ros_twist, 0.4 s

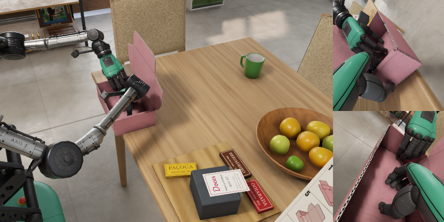R 550 -38 772, 1 0 -100, 11 99 0, 41, tips 14 20 124, 21 76 125, 4 75 125, -13 75 122, -28 78 109. L 559 108 780, 25 -12 -96, 6 99 -11, 4, tips 15 -39 123, 20 -57 124, 4 -58 125, -12 -58 122, -28 -59 110. Base. Camera 255 -929 1591, 35 67 -65, 90 -43 3

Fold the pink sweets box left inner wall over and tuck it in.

right_twist: {linear: {x: 0.000, y: 0.000, z: 0.000}, angular: {x: 0.00, y: 0.00, z: 0.00}}
right_gripper: {position: 0.043}
right_thumb: {thumb_x: 0.002, thumb_y: -0.002, thumb_z: 0.002}
right_index: {index_x: 0.000, index_y: 0.000, index_z: 0.000}
right_middle: {middle_x: 0.000, middle_y: 0.000, middle_z: 0.000}
right_ring: {ring_x: 0.000, ring_y: 0.000, ring_z: 0.000}
right_little: {little_x: 0.000, little_y: 0.000, little_z: 0.000}
left_twist: {linear: {x: -0.002, y: 0.004, z: 0.001}, angular: {x: -0.05, y: 0.00, z: -0.02}}
left_gripper: {position: 0.000}
left_thumb: {thumb_x: 0.000, thumb_y: 0.000, thumb_z: 0.000}
left_index: {index_x: 0.000, index_y: 0.000, index_z: 0.000}
left_middle: {middle_x: 0.000, middle_y: 0.000, middle_z: 0.000}
left_ring: {ring_x: 0.000, ring_y: 0.000, ring_z: 0.000}
left_little: {little_x: 0.001, little_y: 0.001, little_z: -0.002}
cmd_vel: {linear: {x: 0.000, y: 0.000}, angular: {z: 0.000}}
